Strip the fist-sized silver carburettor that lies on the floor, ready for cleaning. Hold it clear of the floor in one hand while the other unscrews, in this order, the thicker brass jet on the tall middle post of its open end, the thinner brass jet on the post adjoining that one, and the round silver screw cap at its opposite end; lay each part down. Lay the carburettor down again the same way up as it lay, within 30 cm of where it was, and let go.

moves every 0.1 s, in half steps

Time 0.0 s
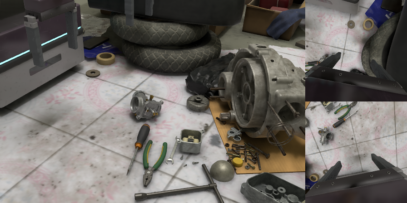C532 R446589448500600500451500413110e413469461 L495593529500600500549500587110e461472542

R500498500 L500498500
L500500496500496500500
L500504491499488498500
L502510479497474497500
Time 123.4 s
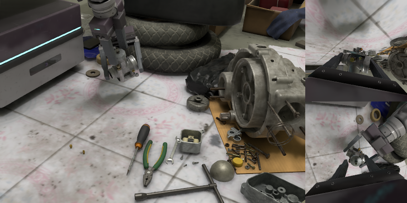C532 R481605486518594530535466587060e430491471 L485621485520553417597478509094e478521539

hold
hold
R498498501500500500460
R498498501500500500460
R500498500500500500460
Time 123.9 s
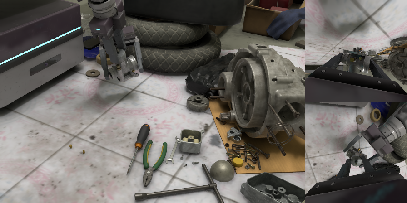C532 R481605486518594529535466587041e430491471 L485621485520553417597478509094e478521539

R500498500500500500490
R500498500496478491490
R500498500488436479490
R499498498480404469500
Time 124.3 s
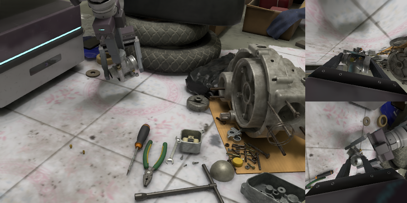C532 R481605486518594530503469595041e430491471 L485621485520553418597477509094e478521539

R500498500478394466500
R500498500478394466500
R500498500479394468500
R500498500479394468500
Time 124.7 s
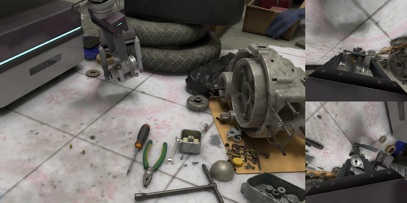C532 R481605486518594529429492570041e430491471 L485621485519553417597478509094e478521539

R500498500479394468500
R500498500480394465500
R500500500480394465500
R500498500479396468500
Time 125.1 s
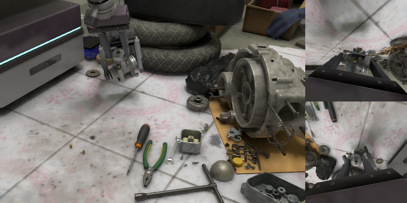C532 R481605486518594530402520498041e430491471 L485621485520553418597478509094e478521539

R498498501479396468500
R498498501478394466500 L498496501500500500500
R500500500478394466500
R500500500478394466500 L500496500
